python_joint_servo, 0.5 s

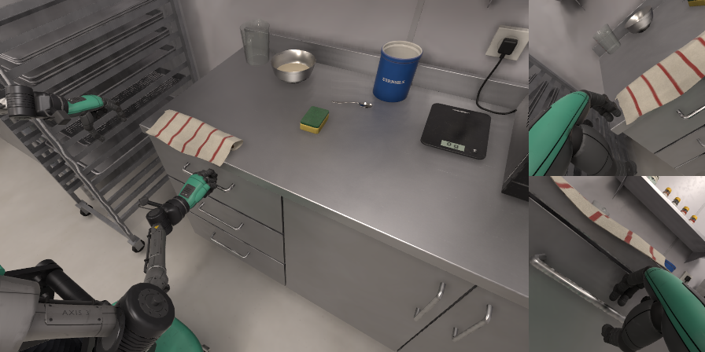R joints 28 25 -68 77 -58 -49 108, 562 -79 141, 68 1 -74, 74 2 68, 35, tips 15 22 124, 24 71 125, 6 72 125, -10 40 66, -21 39 60. L joints 45 56 -54 130 24 -78 64, 472 159 360, 21 0 -98, -98 0 -21, 67, tips 15 -6 124, 23 -88 126, 6 -88 125, -10 -40 66, -21 -39 60. Torso joints 332. Base. Camera 166 -614 885, 52 40 -75, 54 -84 -7
right.servo_j([0.496, 0.431, -1.181, 1.350, -1.020, -0.864, 1.891])
right.gripper.move(0.035)
right.move_thumb(0.015, 0.022, 0.124)
right.move_index(0.024, 0.071, 0.125)
right.move_middle(0.006, 0.072, 0.125)
right.move_ring(-0.010, 0.040, 0.066)
right.move_little(-0.021, 0.039, 0.060)
left.servo_j([0.788, 0.983, -0.935, 2.272, 0.418, -1.367, 1.110])
left.gripper.move(0.067)
left.move_thumb(0.015, -0.006, 0.124)
left.move_index(0.023, -0.088, 0.126)
left.move_middle(0.006, -0.088, 0.125)
left.move_ring(-0.010, -0.040, 0.066)
left.move_little(-0.021, -0.039, 0.060)
torso.move(0.332)
base.move(0.000, 0.000, 0.000)

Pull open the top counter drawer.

right.servo_j([0.514, 0.394, -1.183, 1.264, -1.052, -0.837, 1.939])
right.gripper.move(0.034)
right.move_index(0.024, 0.072, 0.125)
right.move_little(-0.021, 0.039, 0.059)
left.gripper.move(0.068)
left.move_middle(0.006, -0.089, 0.125)
left.move_ring(-0.010, -0.040, 0.067)
